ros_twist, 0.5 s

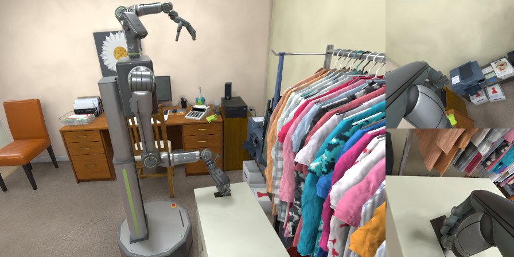R 453 -341 746, 0 0 -100, 52 -86 0, 2, tips 19 46 147, 28 61 147, 7 71 148, -12 48 74, -25 47 68. L 442 408 1607, 0 0 -100, -100 0 0, 114, tips 18 13 147, 25 -124 148, 5 -124 149, -15 -125 145, -33 -123 122. Camera 72 -1351 1637, 19 90 -40, 97 -24 -6

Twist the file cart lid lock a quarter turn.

right_twist: {linear: {x: 0.003, y: -0.006, z: 0.000}, angular: {x: -0.01, y: -0.01, z: -0.71}}
right_gripper: {position: 0.000}
right_thumb: {thumb_x: 0.000, thumb_y: 0.000, thumb_z: 0.000}
right_index: {index_x: -0.001, index_y: 0.000, index_z: 0.002}
right_middle: {middle_x: 0.000, middle_y: 0.000, middle_z: 0.000}
right_ring: {ring_x: 0.000, ring_y: 0.002, ring_z: -0.005}
right_little: {little_x: -0.001, little_y: 0.001, little_z: -0.006}
left_twist: {linear: {x: 0.000, y: 0.000, z: 0.000}, angular: {x: 0.00, y: 0.00, z: 0.00}}
left_gripper: {position: 0.114}
left_thumb: {thumb_x: 0.000, thumb_y: 0.000, thumb_z: 0.000}
left_index: {index_x: 0.000, index_y: 0.000, index_z: 0.000}
left_middle: {middle_x: 0.000, middle_y: 0.000, middle_z: 0.000}
left_ring: {ring_x: 0.000, ring_y: 0.000, ring_z: 0.000}
left_little: {little_x: 0.000, little_y: 0.000, little_z: 0.000}
